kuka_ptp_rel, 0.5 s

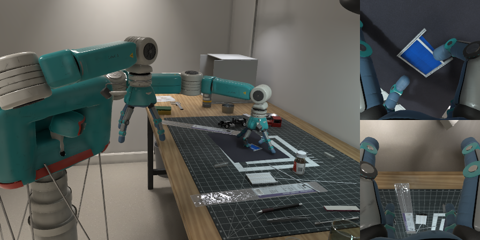R joints 116 26 -70 83 110 -97 -6, 417 29 949, 0 0 -100, 0 100 0, 126, tips 0 -73 123, 72 0 123, 0 72 123, -72 0 123. L joints 76 69 -67 50 -87 88 -115, 565 555 768, -1 0 -100, -38 -93 0, 48, tips 0 31 111, 93 0 111, 0 -30 111, -94 0 111. Torso joints 265. Camera 923 -551 1228, -52 80 -31, 83 55 3

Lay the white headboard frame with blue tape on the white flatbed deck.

L: PTP_REL {A1 -0.15, A2 -0.26, A3 -0.03, A4 -0.47, A5 -0.03, A6 -0.22, A7 -0.28}
L: GRIP(48.5)
